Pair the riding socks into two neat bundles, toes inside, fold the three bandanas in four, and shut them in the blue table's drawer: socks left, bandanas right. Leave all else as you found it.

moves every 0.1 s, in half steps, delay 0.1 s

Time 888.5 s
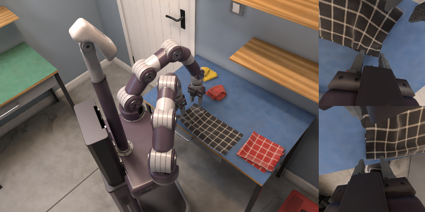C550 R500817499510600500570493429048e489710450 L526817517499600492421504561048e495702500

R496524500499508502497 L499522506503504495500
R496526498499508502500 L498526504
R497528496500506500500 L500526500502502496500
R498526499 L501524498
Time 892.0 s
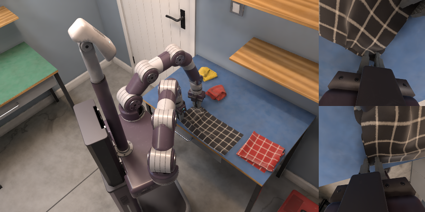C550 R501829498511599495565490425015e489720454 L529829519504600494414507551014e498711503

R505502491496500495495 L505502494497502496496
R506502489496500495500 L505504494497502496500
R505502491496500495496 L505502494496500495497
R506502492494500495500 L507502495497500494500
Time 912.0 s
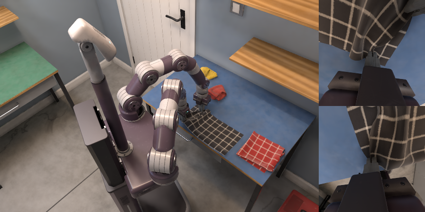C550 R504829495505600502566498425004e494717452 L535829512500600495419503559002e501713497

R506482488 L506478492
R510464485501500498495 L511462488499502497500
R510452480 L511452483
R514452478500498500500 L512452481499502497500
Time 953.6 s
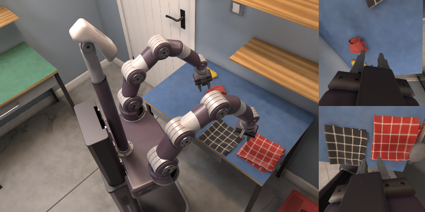C550 R581798436507598516590501457030e532692405 L538785517515598515403517484040e482684485

hold
hold
hold
hold
B501497502
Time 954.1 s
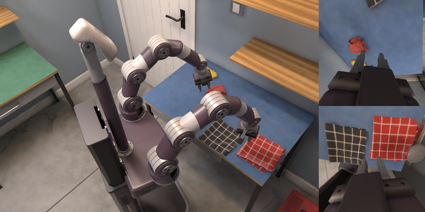C550 R581797435507598516591501458030e532692404 L538785517515598515403517484040e482684485

B504490508
B508479517
R503500495500500500500 B512467526
B515457533
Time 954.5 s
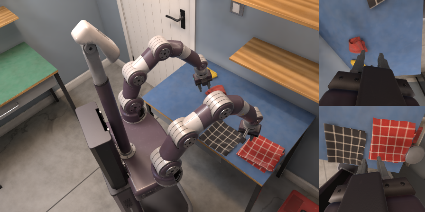C550 R586797436507598516592500462030e539692402 L539785516515598515404518480040e485684481

B518450538
B521445543
B523441547
B523439548
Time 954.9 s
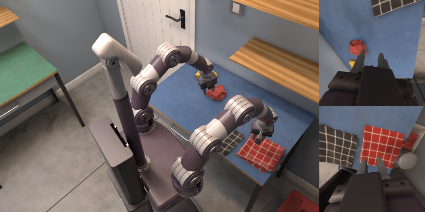C550 R601797436504598517597500474030e558692397 L544785509512598517407517468040e495684468

B522440546
B521444543
B519450540
B516457534
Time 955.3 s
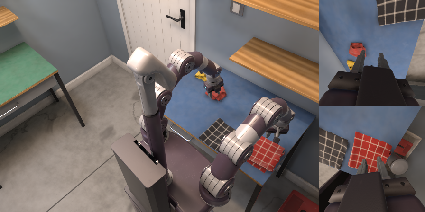C550 R617797438502598518599501487030e579692394 L551785503510598519412517456040e507684456

B513466527
B509476519
B504488510
hold
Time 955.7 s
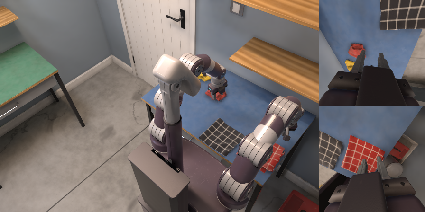C550 R624797440501598518600501493030e588692394 L554785501508598519415517450040e512683451

hold
hold
hold
hold
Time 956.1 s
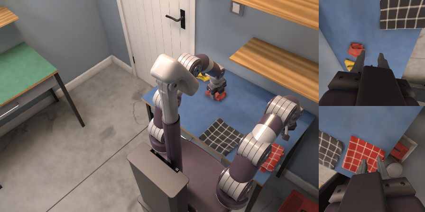C550 R623797441501598517600500493030e588692394 L553785501509598519415517450040e512684451

hold
hold
hold
R499494498 L499494498
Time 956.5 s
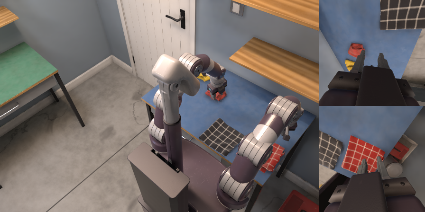C550 R623797440501598517600500493030e588692394 L553785501509598519415517450040e512684451

R499482498e501484502 L499482498e501484502
R499466498e501468502 L499464498e503466503
R499452498e500456500 L499452498e501456502
R499444498e499452498 L499446498e499456498
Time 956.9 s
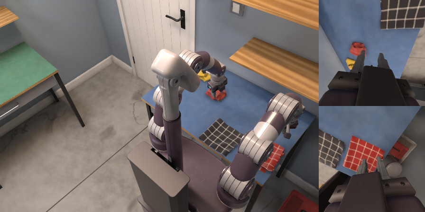C550 R623790440501598517600500493030e588686393 L553778501509598519415517450040e512677451

R499446498e499454498 L499448498e499456498
R499454498e500460500 L499454498e501458502
R499460498e501462502 L499460498e503462503
R500460500e503462503 L499460498e501462502
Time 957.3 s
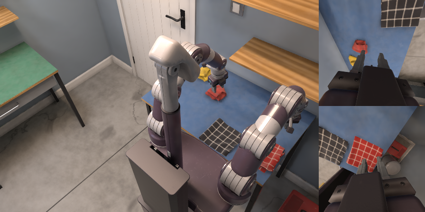C550 R623780440501598517600500493030e588676393 L553768501509598519415517450040e512668451

R499462498e503464503 L499462498e503462503
R499472498e504470505 L499470498e505468506
Re504484505
hold
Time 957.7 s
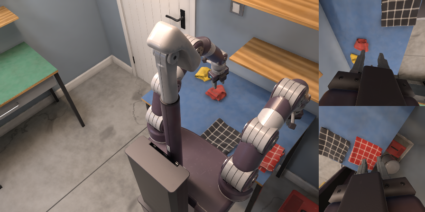C550 R623775441501598518600500493030e588669394 L553763501509598519415517450040e512661451

hold
hold
R497496497
R500494494
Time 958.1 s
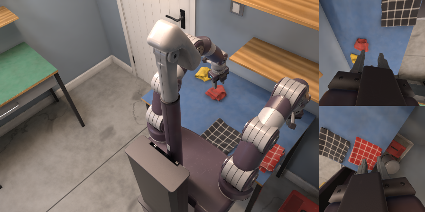C550 R623775441501598518600500493030e588670394 L553763501509598519415517450040e512661451

R511482488503494495500
R523466480505488488504
R533452471507484483500
R542442466508480479500
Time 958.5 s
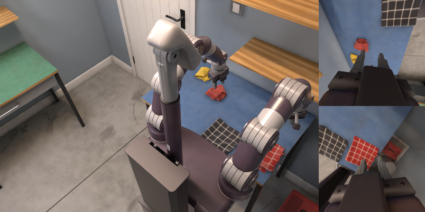C550 R628768437507597521600493501034e587665389 L553763501509598519415517450040e512661451

R543440467508480479500
R543444470507480478500
R543448473509478476500
R543448476510478478500
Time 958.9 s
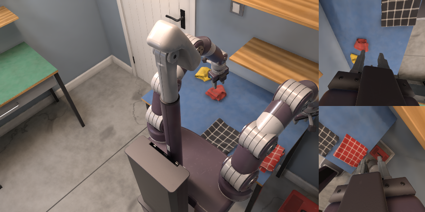C550 R638756430519593530596476516034e584659380 L553763501509598519415517450040e512661451

R542450479510480478500
R539456481509480476504
R536460484507478478500
R536462490507478478497
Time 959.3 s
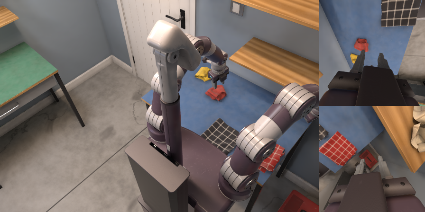C550 R647747427528587540587459528038e582656373 L553763501509598519415517450040e512661451

R536466492506478476500
R536468495504478478500
R538468501501478477500
R543470507501478477500
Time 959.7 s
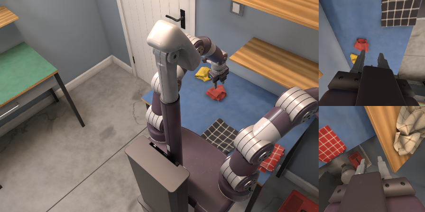C550 R655740426534581548573445540035e583657370 L553763501509598519415517450040e512661451

R546474513503476476500
R547474514503476476500
R548476519501478477500
R548478524503478479500
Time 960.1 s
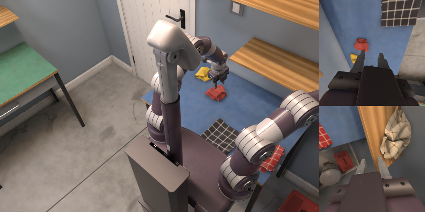C550 R666735429538574555555434551035e588661370 L553763501509598519415517450040e512661451

R544482525503480479500
R537486524504482480500
R527490519504486486500
R518492514502492490500
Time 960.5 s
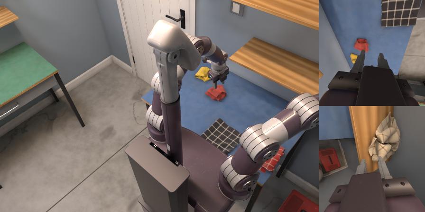C550 R675732435539568562538427556035e593666372 L553763501509598519415517450040e512661451

hold
R500496500
hold
R497498500
hold
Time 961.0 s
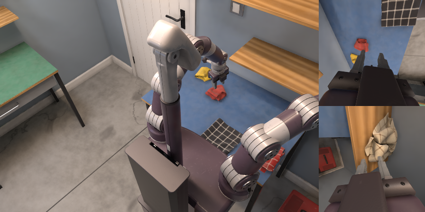C550 R676732436540567563536426556035e594667372 L553763501509598519415517450040e512661451

hold
R497498500500498500500
R497498500
hold
R497498500
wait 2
R498500501
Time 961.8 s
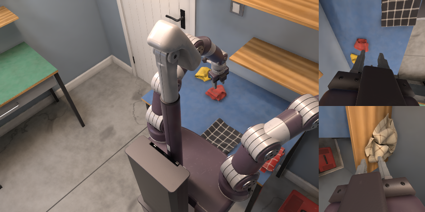C550 R676732436539567563535426557035e594667372 L553763501509598519415517450040e512661451

R500504503496500501500
R501506504494502502503
R501506507494502502500
R500508506494500502495
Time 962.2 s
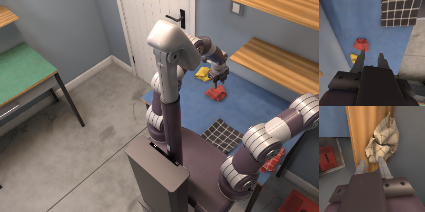C550 R676733437539570560537428559038e596668374 L553763501509598519415517450040e512661451

R500506506495500504500
R501506504495500504500
R501506504494500502500
R500506506494500502500
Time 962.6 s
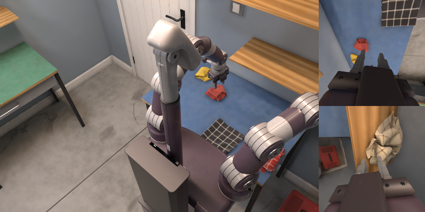C550 R677735438537573557539432562033e597669376 L553763501509598519415517450040e512661451

R500506506497500503500
R501508504497500503503
R501508504
R501506504496500501496
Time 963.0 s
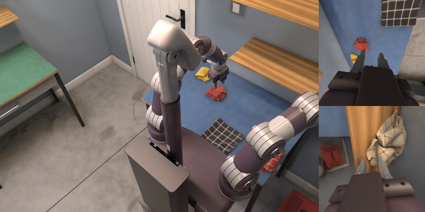C550 R678738440535575556540434564036e599671377 L553763501509598519415517450040e512661451

R501506504
R500506506
R500506506
R502504506
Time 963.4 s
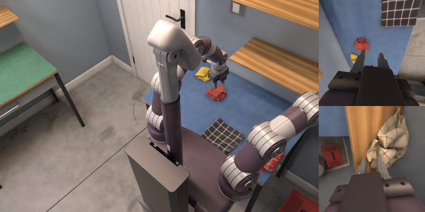C550 R678739441535576554540436565032e600672379 L553763501509598519415517450040e512661451

R504504507
R504504507
R504500507500500500500
R504498507
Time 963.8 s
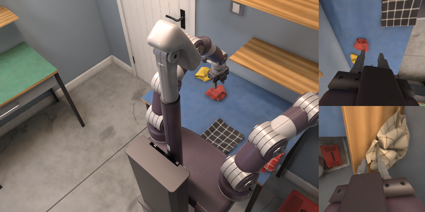C550 R680740443535577554541436565032e602674380 L553763501509598519415517450040e512661451

R496498495
hold
hold
hold
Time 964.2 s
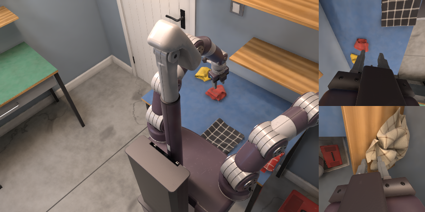C550 R679740442535576554541436565032e601674380 L553763501509598519415517450040e512661451

R497498500
hold
R497498500500500500495
R497500500
R498500501500500500490
R497502503
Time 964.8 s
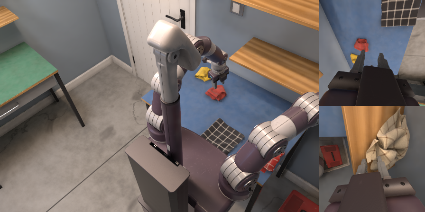C550 R679740442535577554541436565032e601674380 L553763501509598519415517450040e512661451

R497504503500500500485
R497504503
R498500501500500500494
R497500500
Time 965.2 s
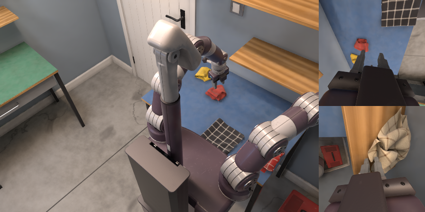C550 R679742443534577554541436565011e602674380 L553763501509598519415517450040e512661451

R496500498502500499497
R495500497
R496500495500500500497
R496502495
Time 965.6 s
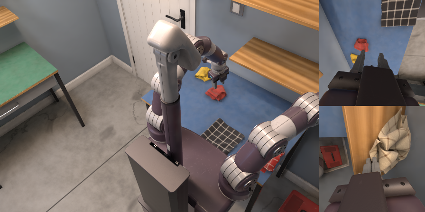C550 R679741443535576555540435565002e601674380 L553763501509598519415517450040e512661451

R496506495498500501505
hold
R497502497500500500495
hold
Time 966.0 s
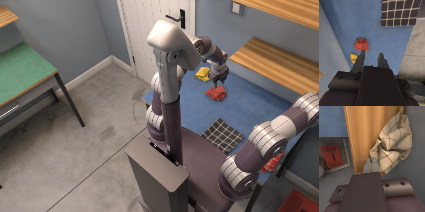C550 R679742443535576554541436565002e601674380 L553763501509598519415517450040e512661451

hold
hold
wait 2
R495494497
R492484494
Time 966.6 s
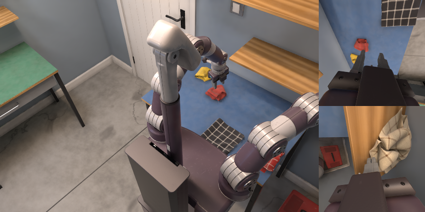C550 R679742442535576555541435564002e601674380 L553763501509598519415517450040e512661451

R489472491
R487466488
R485466486
R487470488
